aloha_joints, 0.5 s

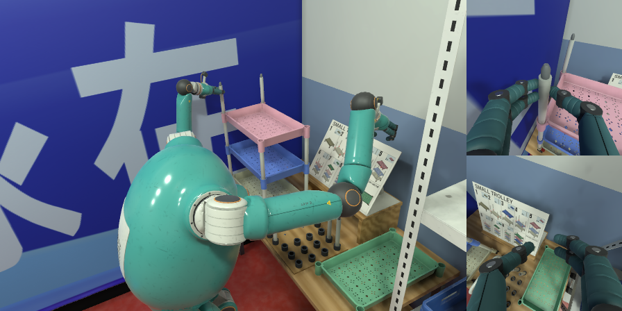R joints 95 24 -22 73 41 -88 98, 701 -6 1124, 63 32 -71, 55 -83 11, 31, tips 0 -25 145, 12 23 146, -12 24 147. L joints 19 54 78 115 -131 96 -93, 330 704 1161, 81 46 -36, 49 -87 0, 13, tips 0 15 145, 12 -14 146, -12 -15 146. Torso joints 441. Base. Camera -77 -849 1660, 24 85 -48, 94 -32 -10
[0.324, 0.950, 1.369, 2.006, -2.292, 1.677, -1.617, 0.10, 0.000, 0.015, 0.145, 0.012, -0.014, 0.146, -0.012, -0.015, 0.146, 1.656, 0.416, -0.386, 1.269, 0.719, -1.542, 1.714, 0.24, 0.000, -0.025, 0.145, 0.012, 0.023, 0.146, -0.012, 0.024, 0.147, 0.441, 0.000, 0.000, 0.000]

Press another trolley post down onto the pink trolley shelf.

[0.311, 0.916, 1.354, 1.983, -2.295, 1.647, -1.636, 0.00, 0.000, -0.022, 0.119, 0.012, 0.016, 0.130, -0.012, 0.017, 0.128, 1.661, 0.412, -0.388, 1.259, 0.717, -1.539, 1.713, 0.25, 0.000, -0.025, 0.145, 0.012, 0.023, 0.145, -0.012, 0.024, 0.147, 0.441, 0.000, 0.000, 0.000]
